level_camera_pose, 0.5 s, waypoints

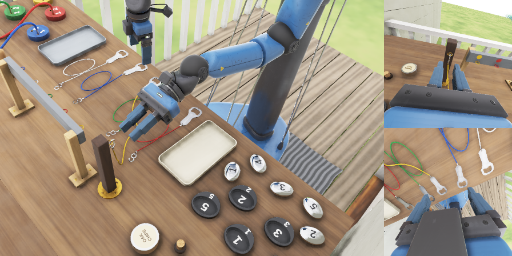R -110 711 883, 0 100 0, -46 0 89, 94. L -96 650 509, -67 31 -68, -71 0 70, 26. Camera 833, 6 78 63, 100 -8 0
R473678471500600500454500589094 L476663377433531432429500570026

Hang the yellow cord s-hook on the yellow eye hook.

R472678471 L468668370433531432429500570021
